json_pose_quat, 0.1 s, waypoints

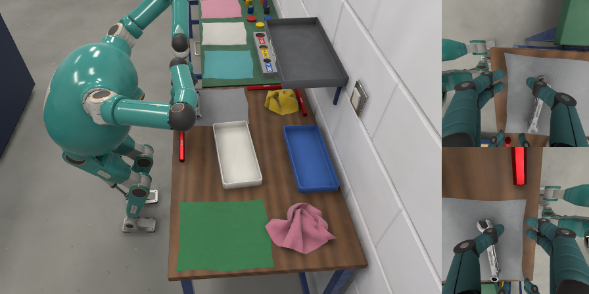R 356 -78 40, 0 0 -100, -100 -1 0, 36, tips 0 -28 146, 12 25 147, -12 25 147. L 359 90 42, 0 0 -100, 100 0 0, 36, tips 0 27 146, 12 -26 147, -12 -26 147. Base. Camera 460 -1210 1045, 3 68 -74, 100 -6 -1
{"right": {"position": [0.356, -0.078, 0.040], "rotation": [0.003, 0.712, -0.703, 0.000], "gripper": 0.036, "thumb": [0.000, -0.028, 0.146], "index": [0.012, 0.025, 0.147], "middle": [-0.012, 0.025, 0.147]}, "left": {"position": [0.359, 0.090, 0.042], "rotation": [0.001, -0.709, -0.706, -0.001], "gripper": 0.036, "thumb": [0.000, 0.027, 0.146], "index": [0.012, -0.026, 0.147], "middle": [-0.012, -0.026, 0.147]}, "base": [0.000, 0.000, 0.000]}

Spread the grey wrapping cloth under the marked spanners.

{"right": {"position": [0.356, -0.079, 0.036], "rotation": [0.003, 0.711, -0.703, 0.000], "gripper": 0.031, "thumb": [0.000, -0.023, 0.145], "index": [0.012, 0.022, 0.146], "middle": [-0.012, 0.022, 0.146]}, "left": {"position": [0.359, 0.086, 0.038], "gripper": 0.030, "thumb": [0.000, 0.025, 0.144], "index": [0.012, -0.025, 0.147], "middle": [-0.012, -0.025, 0.147]}, "base": [0.000, 0.001, 0.000]}
